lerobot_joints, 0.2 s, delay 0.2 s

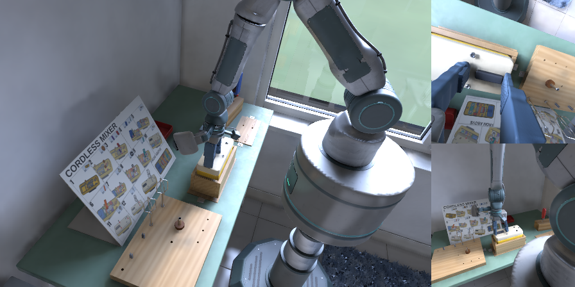R joints -2 40 127 17 12 -7, 446 33 922, 0 6 -100, 13 99 6, 62. Torso joints 319. Base. Camera 351 767 1661, 8 -75 -66, -97 -20 10
{"j1.pos": -2.3, "j2.pos": 40.5, "j3.pos": 127.2, "j4.pos": 17.3, "j5.pos": 12.4, "j6.pos": -6.9, "grip.pos": 68, "t1.pos": 319.5, "forward.pos": 0.0, "left.pos": 0.0, "turn_left.pos": 0.0}

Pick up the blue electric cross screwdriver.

{"j1.pos": -0.4, "j2.pos": 35.0, "j3.pos": 128.1, "j4.pos": 12.6, "j5.pos": 17.2, "j6.pos": -6.4, "grip.pos": 65, "t1.pos": 319.5, "forward.pos": 0.1, "left.pos": -0.1, "turn_left.pos": 0.0}
